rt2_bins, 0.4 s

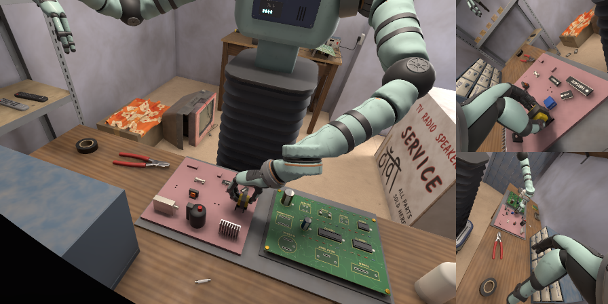R 400 -500 321, 0 0 -100, 51 86 0, 81, tips 13 -10 103, 18 89 104, 3 90 105. L 482 45 61, 0 0 -100, -5 100 0, 21, tips 13 -21 104, 20 -55 105, 6 -55 105. Camera 888 86 525, -76 -18 -62, -32 94 11

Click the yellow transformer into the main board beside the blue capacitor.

0 128 128 128 128 128 128 0 128 128 128 128 128 128 128 128 128 129 148 153 129 127 196 234 128 128 128 128 128 128 128 128 128
